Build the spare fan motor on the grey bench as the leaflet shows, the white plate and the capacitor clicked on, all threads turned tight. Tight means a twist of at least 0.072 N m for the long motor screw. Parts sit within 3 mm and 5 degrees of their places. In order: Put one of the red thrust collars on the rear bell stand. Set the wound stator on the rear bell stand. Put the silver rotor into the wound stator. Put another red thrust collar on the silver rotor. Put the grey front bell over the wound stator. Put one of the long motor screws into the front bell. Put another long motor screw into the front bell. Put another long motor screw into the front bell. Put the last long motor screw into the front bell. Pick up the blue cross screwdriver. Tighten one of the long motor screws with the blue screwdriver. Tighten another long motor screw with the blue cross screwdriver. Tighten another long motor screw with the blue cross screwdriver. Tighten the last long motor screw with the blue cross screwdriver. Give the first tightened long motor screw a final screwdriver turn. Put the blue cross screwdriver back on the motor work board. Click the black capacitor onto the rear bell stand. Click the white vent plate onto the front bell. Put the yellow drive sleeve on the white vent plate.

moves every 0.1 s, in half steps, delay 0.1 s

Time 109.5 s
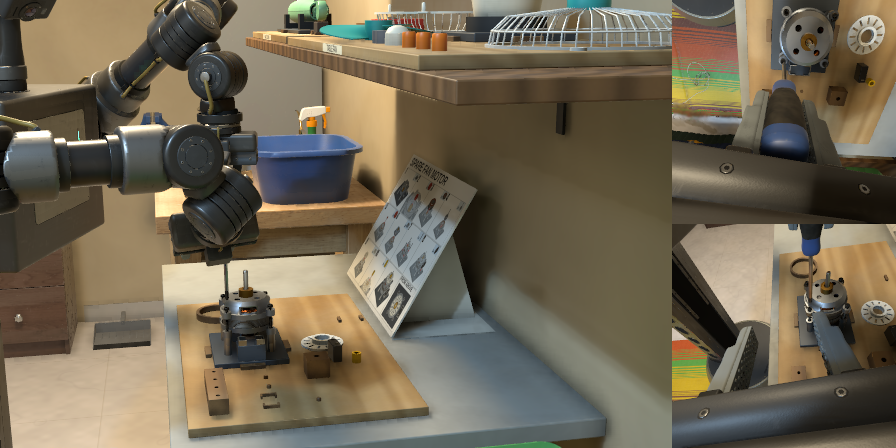C513 R452583567477547585595493530052e401543491 L454578600500600500600500508029e440500661

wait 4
R500502502 L498502502
hold
hold
R500502502
hold
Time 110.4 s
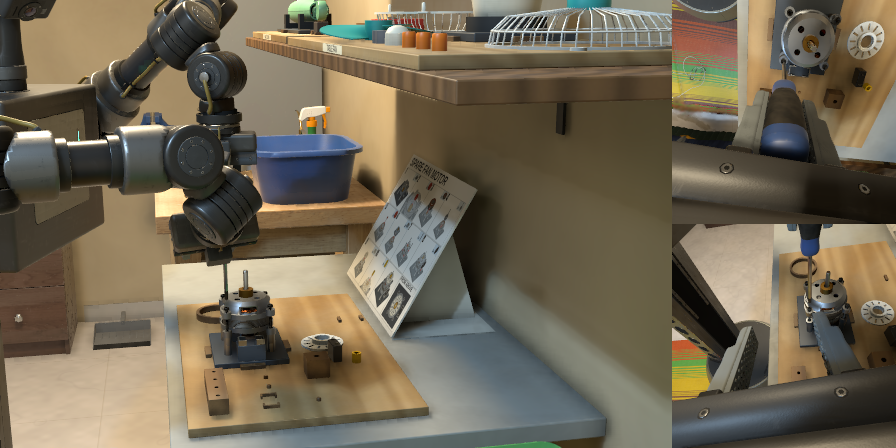C513 R452583567477547585595493530052e401543491 L454578600500600500599500510029e440499662

hold
L500510500
L500520498
L500524498
L500522498
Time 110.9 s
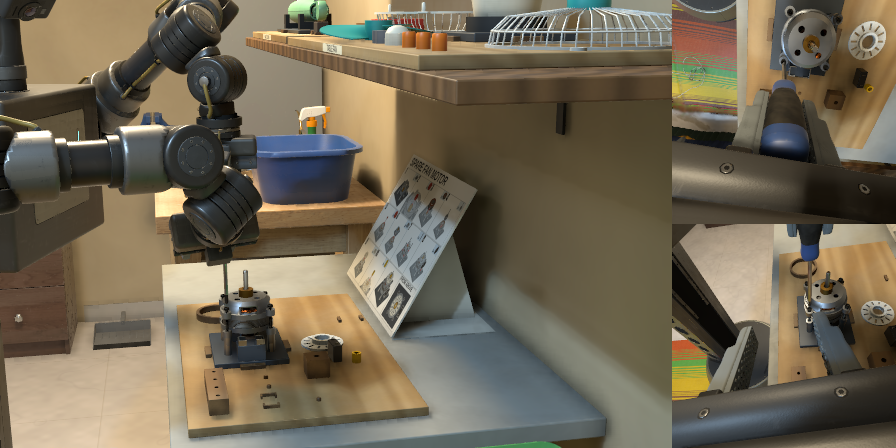C513 R452583567477547585595493530052e401543491 L454581600500600500599500511029e440500661

hold
hold
hold
hold
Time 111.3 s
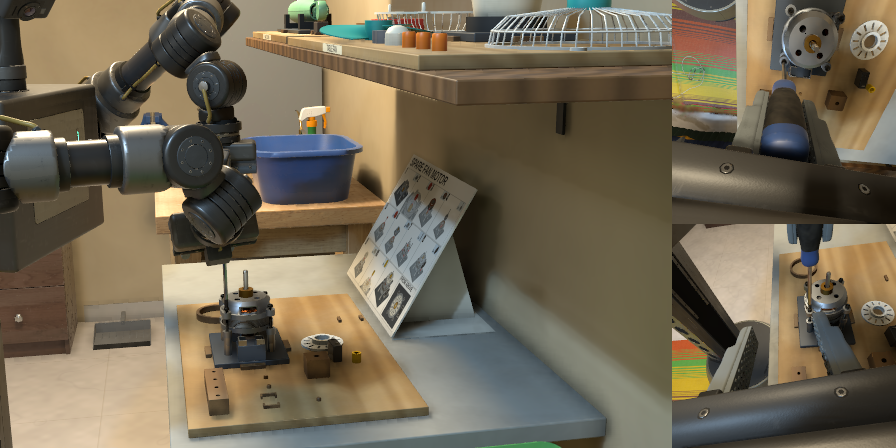C513 R452583567477547585595492530052e401543491 L454582600500600500599500511029e441502661

L500508500500546500500
L500508502500590500500e480476500
L500508502500618500500e473470499
L500506500500620500500e471470499
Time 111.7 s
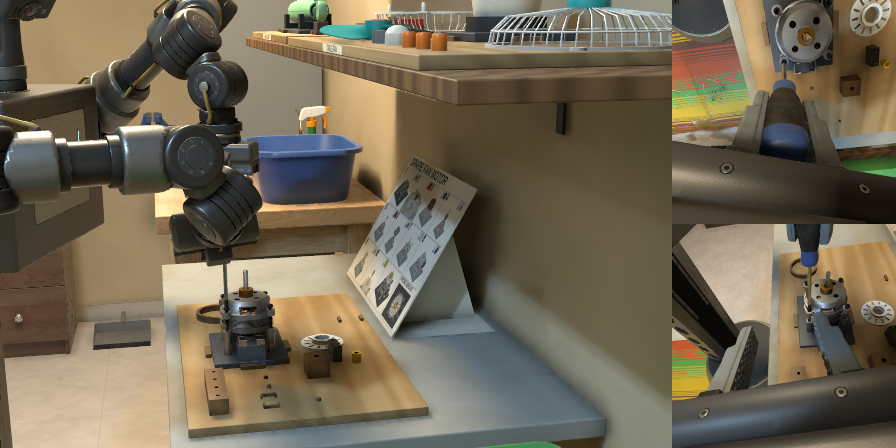C513 R452583567477547585595493530052e401543491 L454582600500600500596500473029e440500661

L500506500502620498500
L500506500502622498500
L500506500500620498500e481482497
L502506502500620500500e492490499
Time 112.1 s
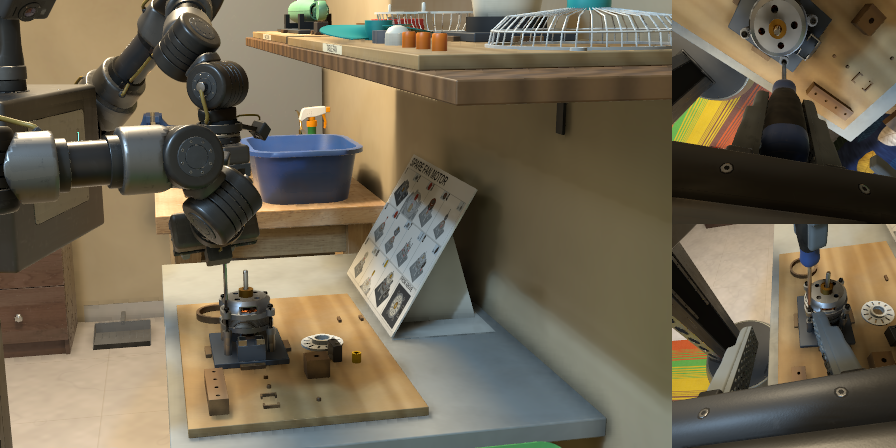C513 R452583567477547585595492530052e401543491 L454582600500600500546500411029e435495660

L502506502500620500500e496494501
L502506500500620500500e496496501
L500506500500622498500e496498501
L500506500500620498500e498498502
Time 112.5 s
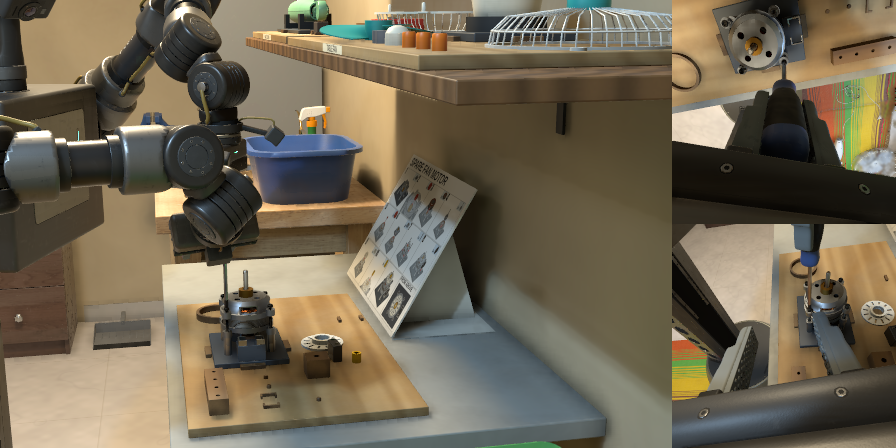C513 R452583567477547585595493530052e401543491 L454582600499600500468500405029e434494660

L500506500500620498500
L502506500498620500500e496494503
L502506500498620500500e501498504
L502506500500622500500e503500504
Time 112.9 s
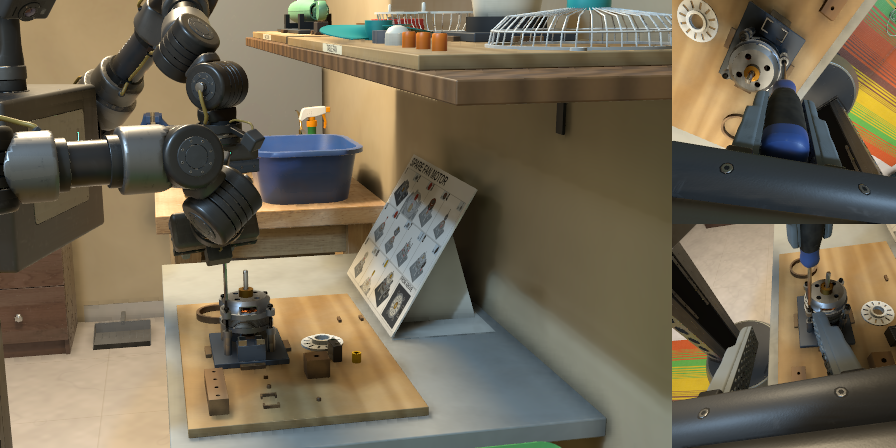C513 R452583567477547585595492530052e401543491 L454582600500600500409500459029e433494660

L500506500500620500500e498496502
L500506500500622500500e499496504
L500506500498620500500e501498504
L500506500498620500500e501498504
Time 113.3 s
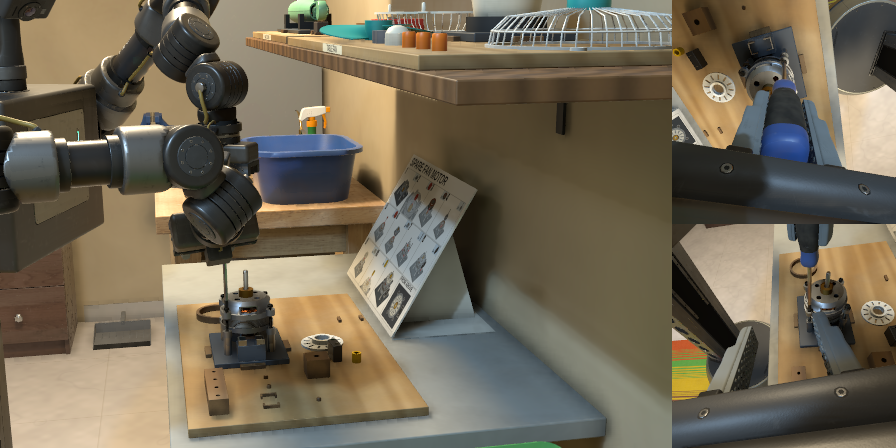C513 R452583567477547585595492530052e401543491 L454582600500600500408500538029e434494660

L500506500500620500500e498496502
L500506500500620500500e500498502
L500506500500620500500e498496500
L500506500500614500500e496496501
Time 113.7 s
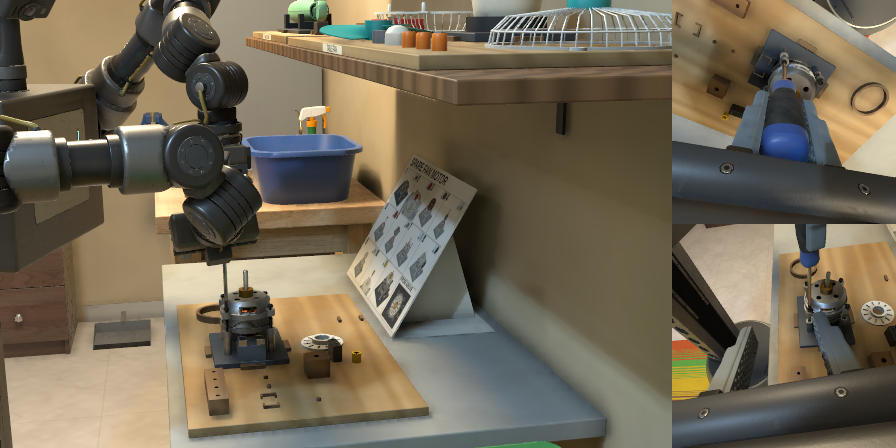C513 R452583567477547585595492530052e401543491 L454582600500600500463500593029e434494660

L500506500500576500500
L500506500500532500500
L500506500500508500500
hold
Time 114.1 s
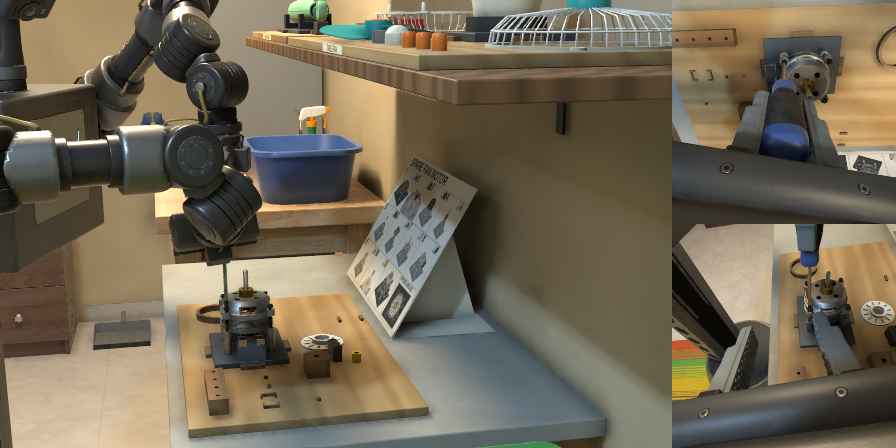C513 R452583567477547585595493530052e401543491 L454582600500600500506500600029e434494660

hold
L500498500500480500500
L500492500500456500500
L500490500498420500500
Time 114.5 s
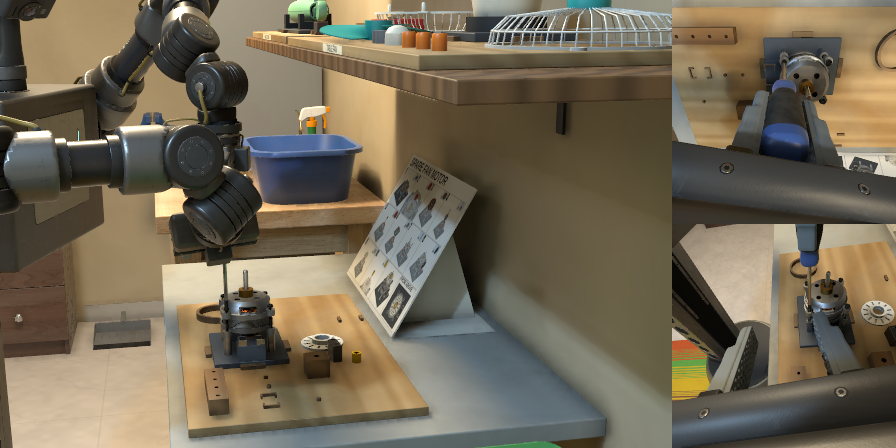C513 R452583567477547585595493530052e401543491 L454582600500600500499500600029e434494660

L500496502498392500500
L500500502500374500500
L500502502500368500500
L498502500500368500500
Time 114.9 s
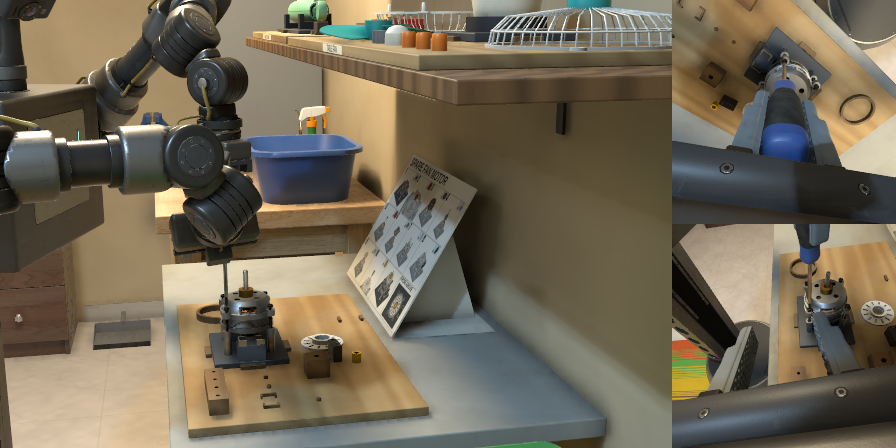C513 R452583567477547585595493530052e401543491 L454581600500600500432500573029e437497661

L498502500500368500500e514516501
L498502500500368500500e506508499
L500502500500370500500e498498500
L500502500500368500500e494494501
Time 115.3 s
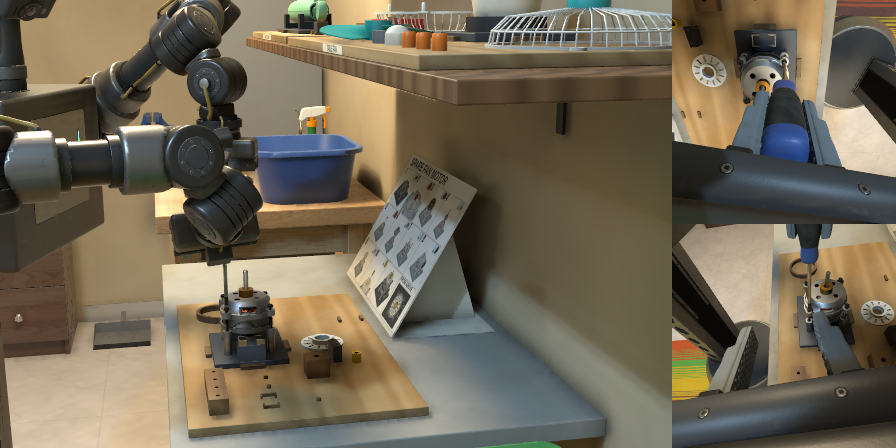C513 R452583567477547585595493530052e401543491 L454581600500600500400500493029e441501661

L500502500500368500500e494494501
L500502500500370500500e496496503
L500502502500368500500e496494503
L500500502500368500500e496494503
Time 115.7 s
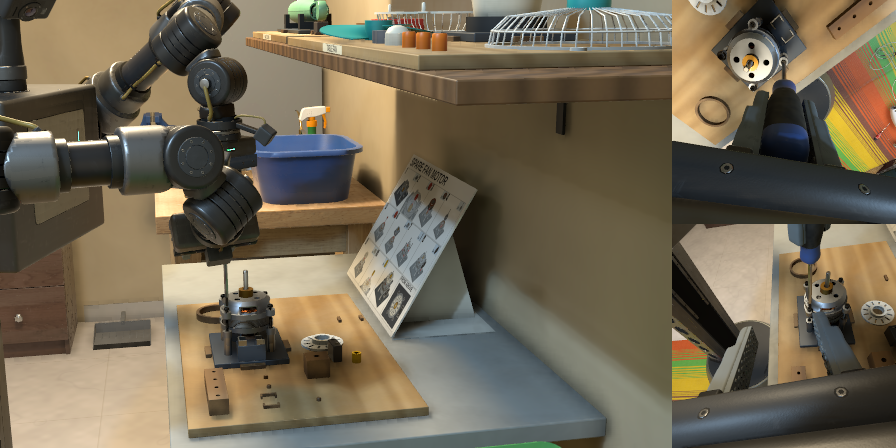C513 R452583567477547585595493530052e401543491 L454581600500600500443500418029e441502661

L498500502500368500500e494492501
L498502500500368500500e494492501
L498502500500366500500e492490501
L500502500500368500500e494494501
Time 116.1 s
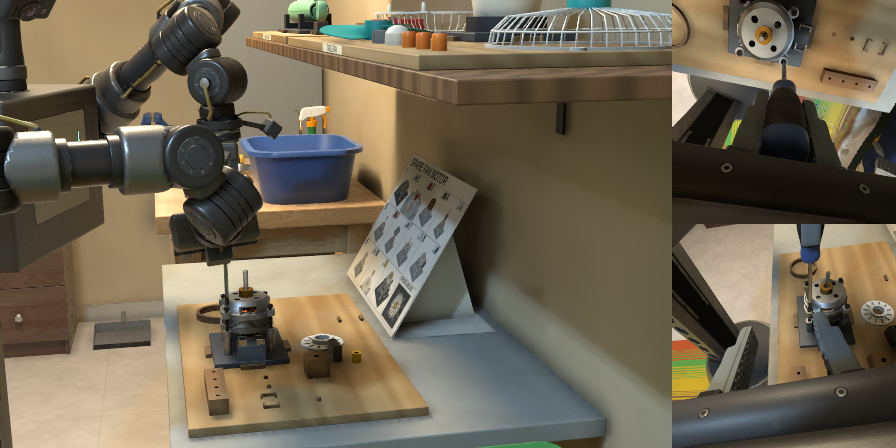C513 R452583567477547585595493530052e401543491 L454581600500600500529500404029e441501661

L500502502500370500500e498496500
L500502500500368500500e498496500
L500502500500372500500e496494501
L498508500500392500500e498498500
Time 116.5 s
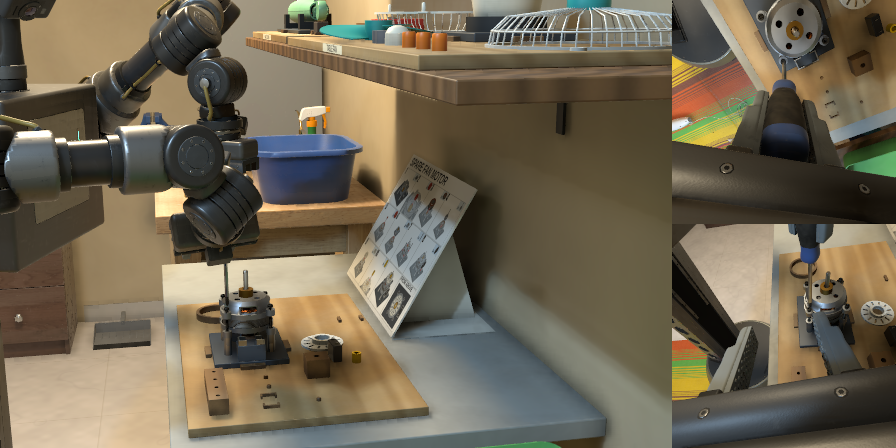C513 R452583567477547585595493530052e401543491 L454581600500600500593500463029e441501661

L498514502500424500500e502504502
L500514502500500500500e496494503
L502508502500574500500e488484502
L500504502500620500500
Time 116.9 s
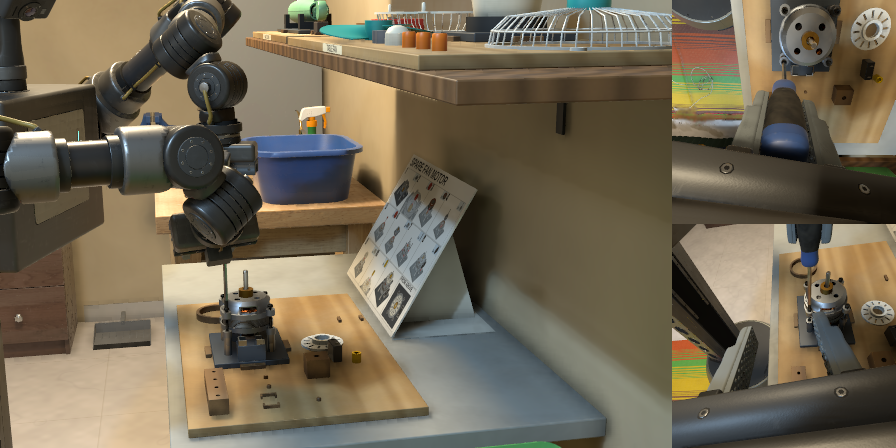C513 R452583567477547585595493530052e401543491 L454582600500600500600500491029e441502661

L500504500500632498500
L500504500500632498500
L500504500500630498500
L500504500500632498500
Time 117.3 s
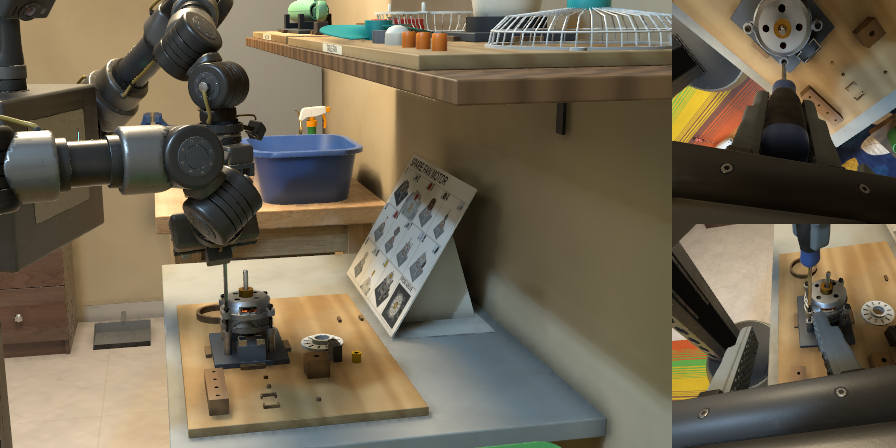C513 R452583567477547585595493530052e401543491 L454582600500600500557500418029e438498661

L500504500500632498500
L500504500500630498500e483486497
L500504500500630498500e494496499
L500504500500630500500e496496499
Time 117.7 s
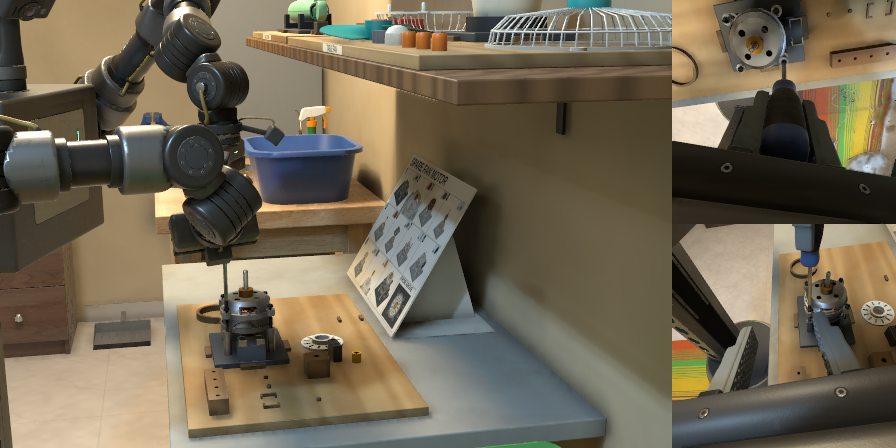C513 R452583567477547585595492530052e401543491 L454582600500600500472500404029e434494660

L502504500500632500500e496496501
L500504500500634500500e498496502
L500504500500632500500e501500504
L500504500500632500500e498496502
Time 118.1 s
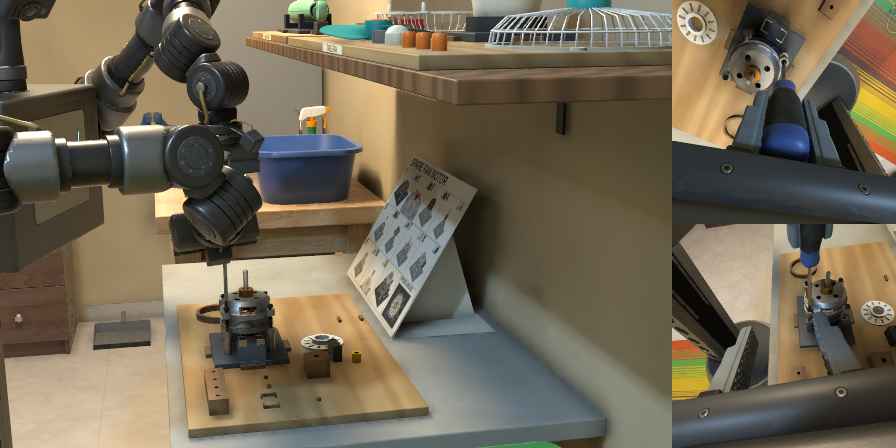C513 R452583567477547585595493530052e401543491 L454582600500600500408500462029e434494660

L500504500498630500500e499496504
L500504500498632500500e499496504
L500504500500630500500e499498504
L500504500500630500500e498496502
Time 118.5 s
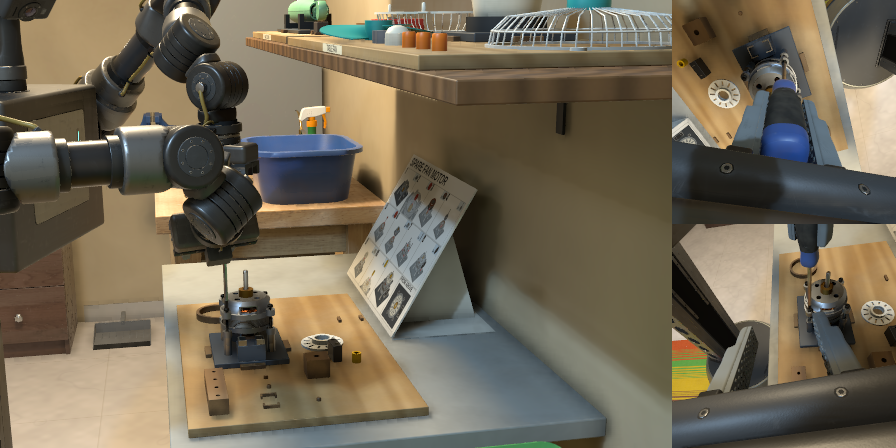C513 R452583567477547585595493530052e401543491 L454582600500600500412500548029e434494660

L500504500500632500500e496494503
L500504500500632500500e498496502
L500504500500624500500e496496503
L500504500500582502500
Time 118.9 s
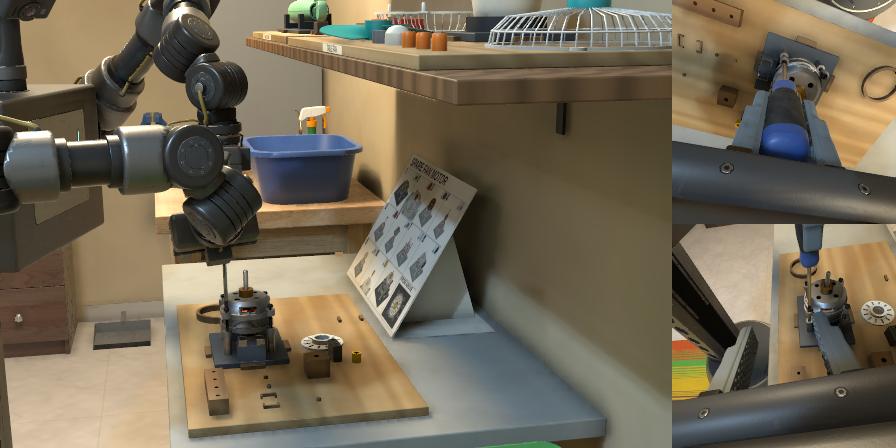C513 R452583567477547585595492530052e401543491 L454582600501600500482500598029e434494660

L500504500500536502500
hold
L500504500500500500500
hold
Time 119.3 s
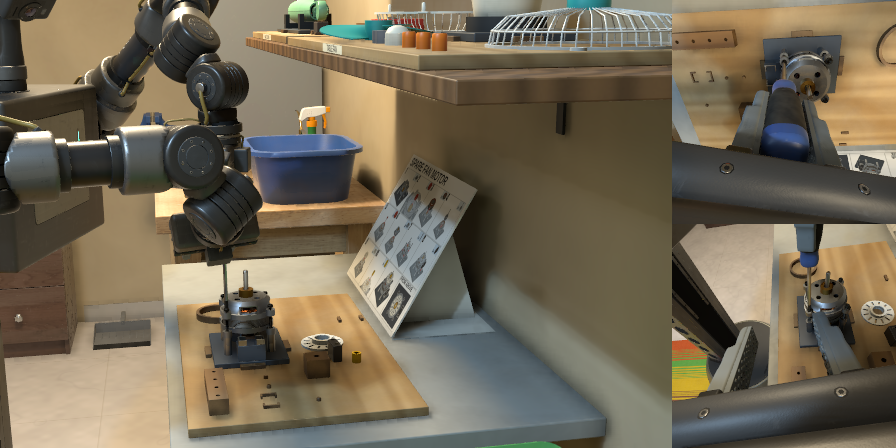C513 R452583567477547585595493530052e401543491 L454582600500600500508500600029e433494660

hold
L500496502500480500500
L500492502500456500500
L500492500498418500500
L498496500498390500500
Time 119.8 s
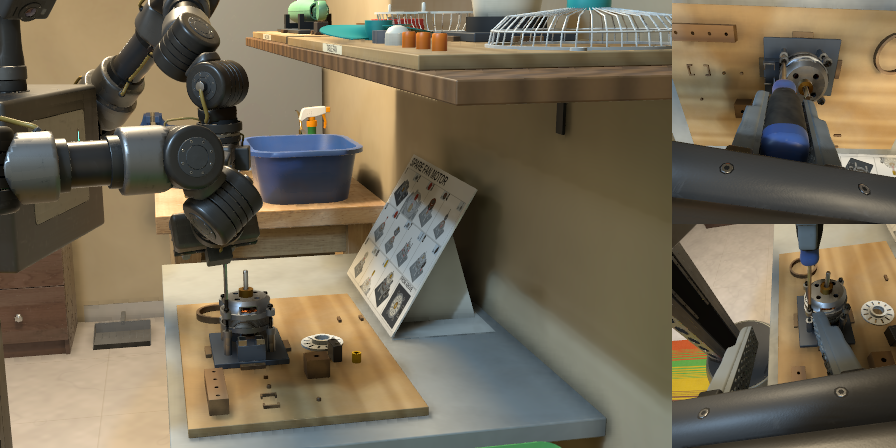C513 R452583567477547585595493530052e401543491 L454581600500600500495500600029e434494660

L500500502500372500500
L500502502500368500500
L500502500500368500500
L500502500500370500500e512514500
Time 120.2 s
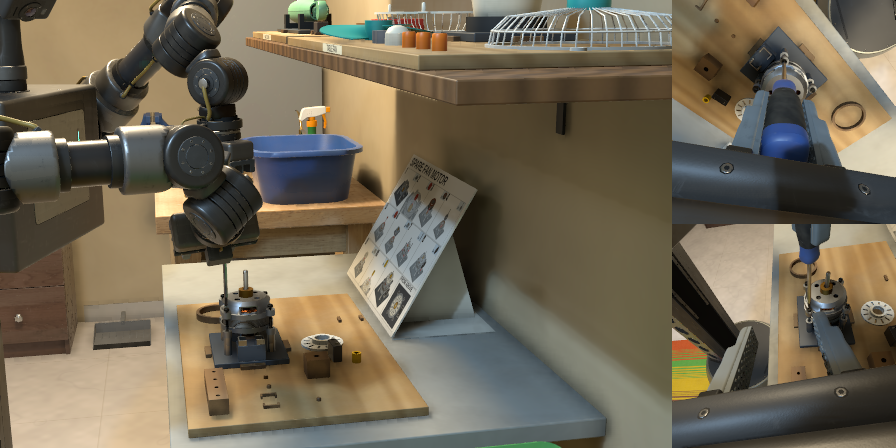C513 R452583567477547585595493530052e401543491 L454581600500600500424500565029e439499661

L498502500500368500500e504504499
L498502500500368500500e498498500
L498502500500370500500e496494501
L500502502500368500500e494494501
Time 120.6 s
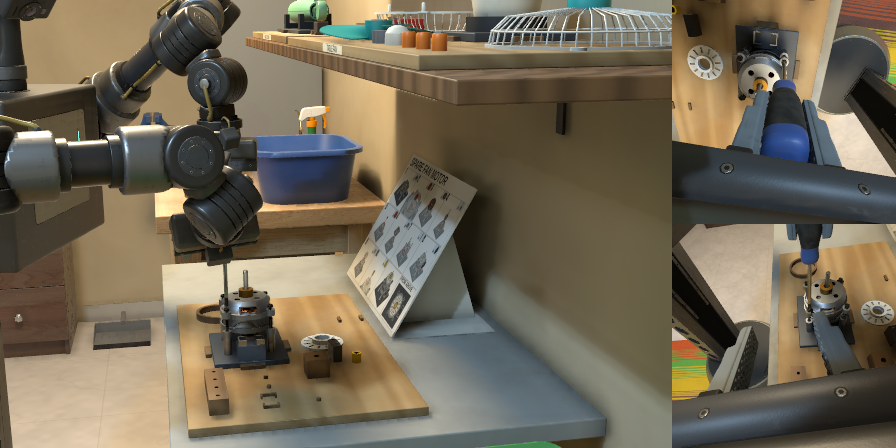C513 R452583567477547585595493530052e401543491 L454581600500600500402500482029e441501661

L500500502500368500500e496494501
L500500502500366500500e496496501
L500500500500366500500e496494499
L500502500500368500500e496494499
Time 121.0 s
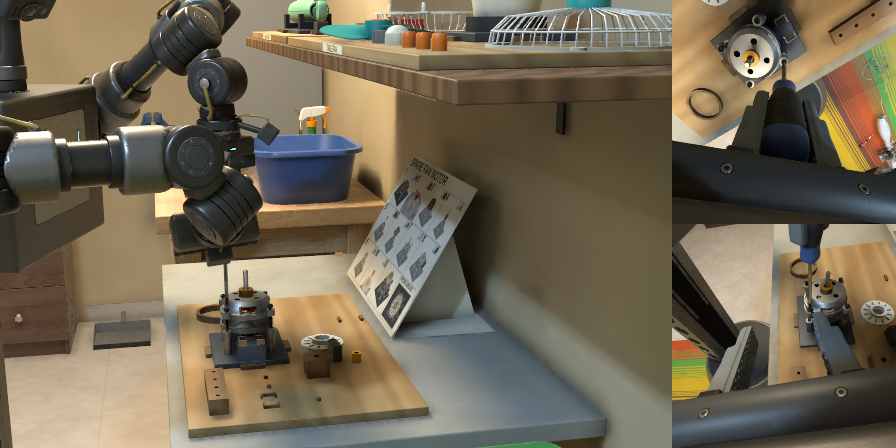C513 R452583567477547585595493530052e401543491 L454581600500600500453500412029e441501661

L498502500500368500500e496494501
L498502500500370500500e494494501
L500502502500368500500e494494501
L500502502500370500500e498496500
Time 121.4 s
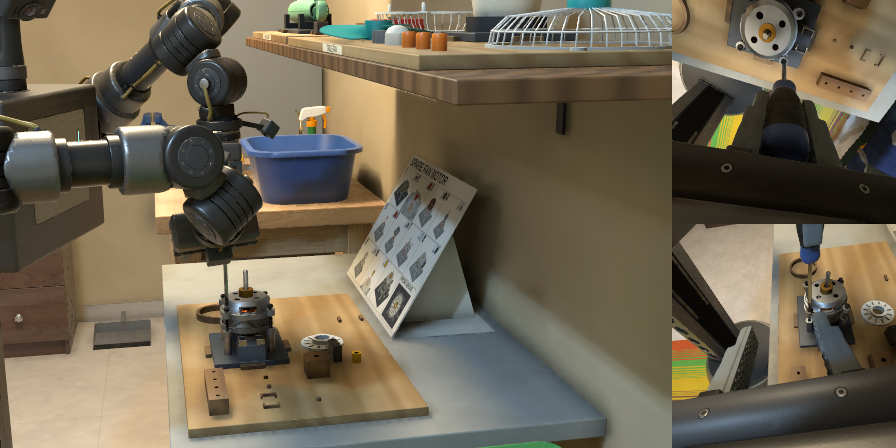C513 R452583567477547585595493530052e401543491 L454581600500600500540500408029e441501661

L500502500500368500500e496494501
L500502500500372500500e496494501
L500508500500390500500e498498500
L498514500500424500500e502504502
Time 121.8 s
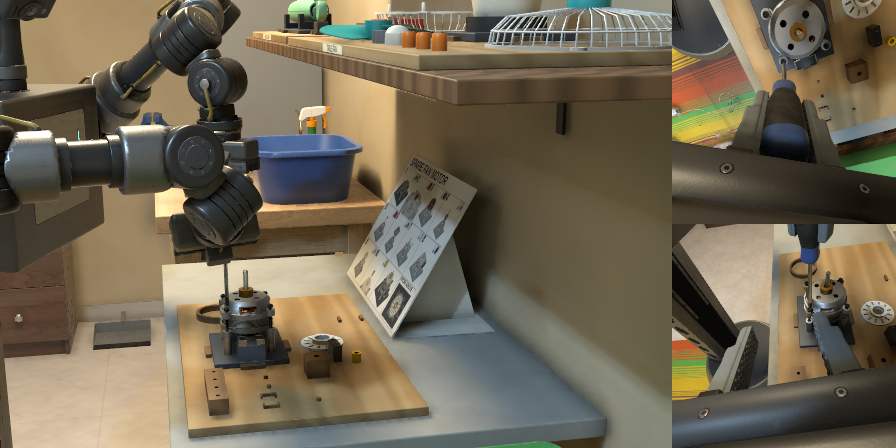C513 R452583567477547585595493530052e401543491 L454581600500600500596500473029e441501661

L498514500500500500500e496496503
L500508502500576500500
L500504502500620500500
L500504502500632500500
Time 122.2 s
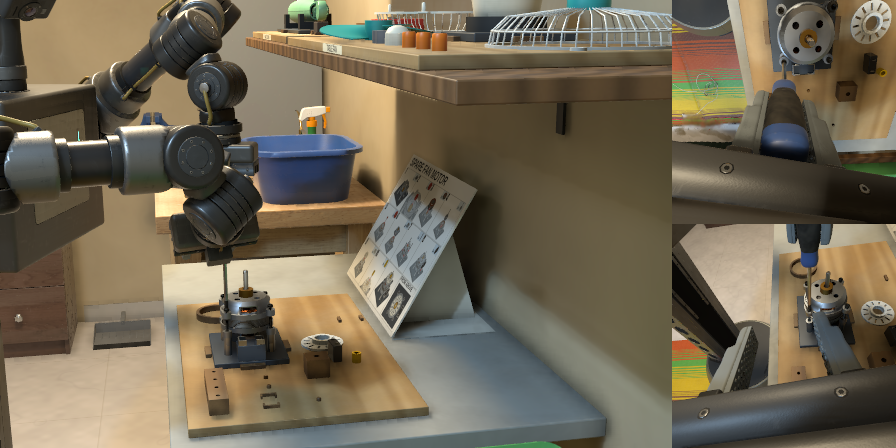C513 R452583567477547585595493530052e401543491 L454582600500600500598500482029e441501661

L500504500500632498500
L500504500500632498500
L500504500500630498500
L500504500500630498500
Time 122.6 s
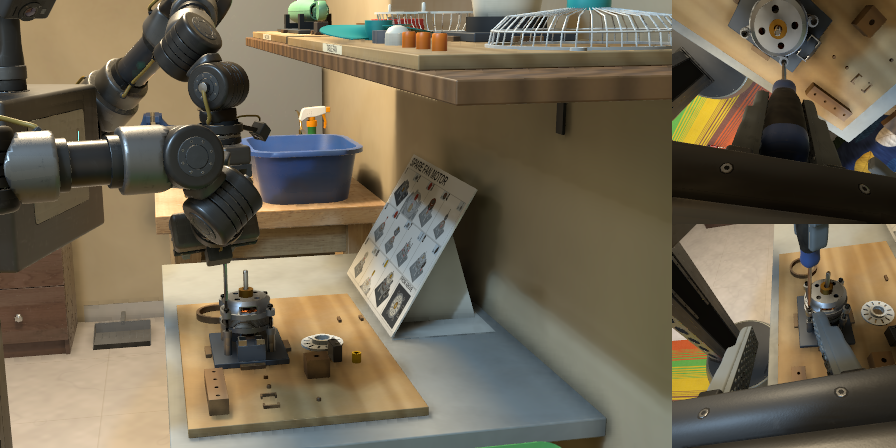C513 R452583567477547585595493530052e401543491 L454582600500600500547500412029e437497661

L500504500500632498500e483484497
L500504500500632498500e491494497
L500504500500630500500e498498500
L502504500500632500500e498498500
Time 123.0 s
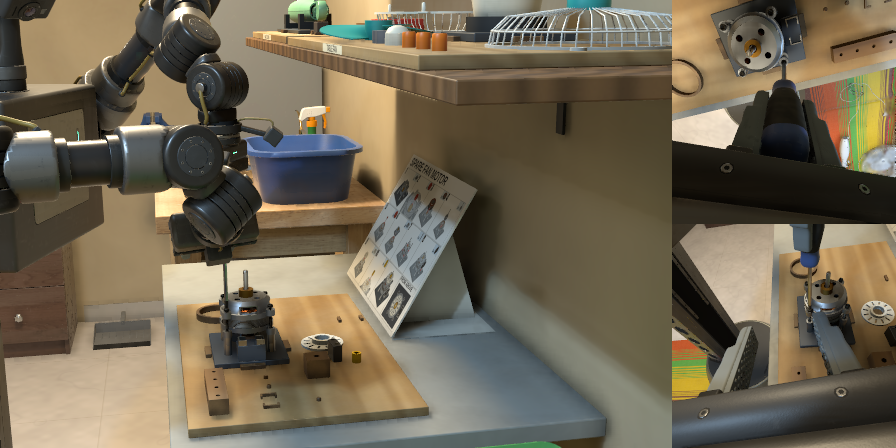C513 R452583567477547585595492530052e401543491 L454582600500600500461500408029e434494660

L500504500500630500500e498496502
L500504500500630500500e498496502
L500504500500632500500e501498506
L500504500500632500500
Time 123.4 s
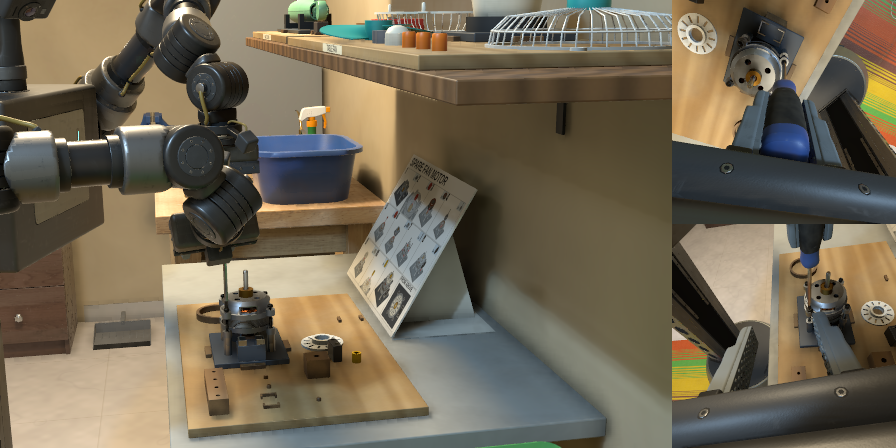C513 R452583567477547585595492530052e401543491 L454582600500600500404500472029e434494660

L500504500498632500500e497494505
L500504500498630500500e501498506
L500504500500630500500e503500504
L500504500500630500500e498496502
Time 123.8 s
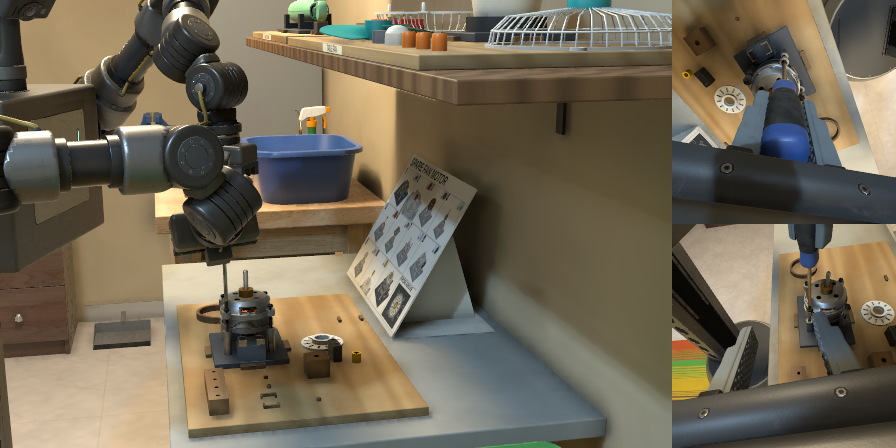C513 R452583567477547585595492530052e401543491 L454582600501600500418500558029e434494660

L500504500500632500500e500498502
L500504500500622500500e498498502
L500504500500582502500
L500504500500536502500
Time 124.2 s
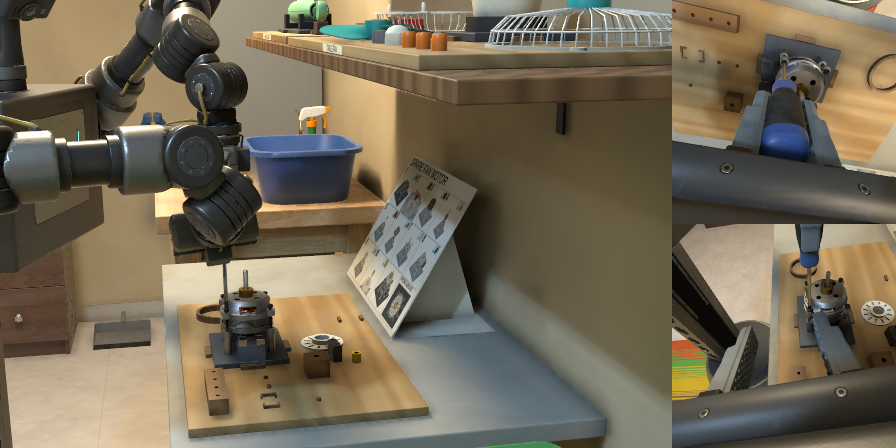C513 R452583567477547585595493530052e401543491 L454582600501600500492500600029e434494660

hold
L500504500500500500500
hold
L500500502500488500500
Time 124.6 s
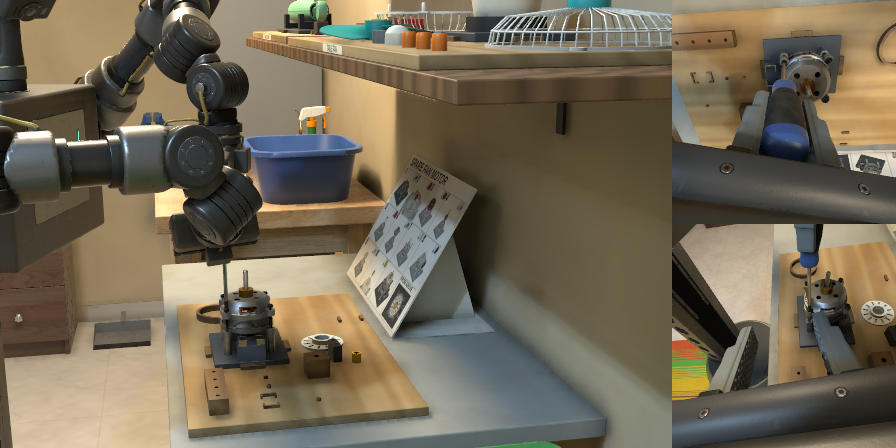C513 R452583567477547585595493530052e401543491 L454582600500600500508500600029e434494660

L500494502500470500500
L500490500498438500500
L500494500500404500500
L500498502500380500500
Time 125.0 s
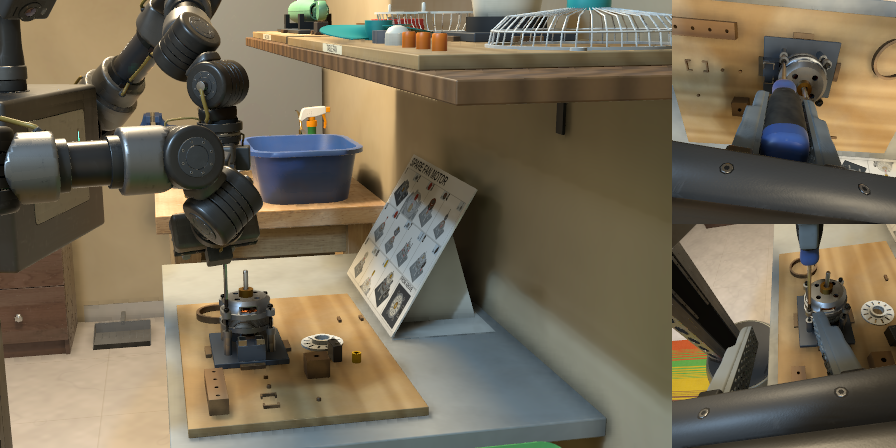C513 R452583567477547585595493530052e401543491 L454581600500600500488500599029e435495661

L500502502500368500500
L500502500500368500500
L500502500500370500500
L498502500500370500500e510512500
